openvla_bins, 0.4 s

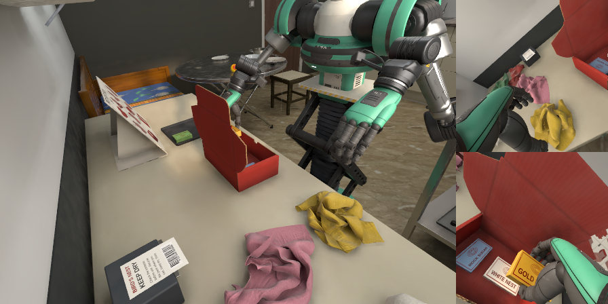R 1 -75 821, 10 83 55, -86 35 -37, 51, tips 15 12 124, 21 78 125, 4 79 125, -13 78 122, -28 90 109. L 282 -9 536, 8 84 54, 86 -33 39, 78, tips 15 0 124, 21 -93 125, 4 -93 125, -13 -94 121, -27 -95 107. Base. Camera 1298, -8 -84 -54

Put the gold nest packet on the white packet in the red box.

140 177 143 127 126 131 98 128 128 128 128 128 128 128 128 128 128 128 128 128 128 128 128 128 128 128 128 128 206 128 128 128 128 128 128 128 128 128 128 128 128 128 128 128 128 128 128
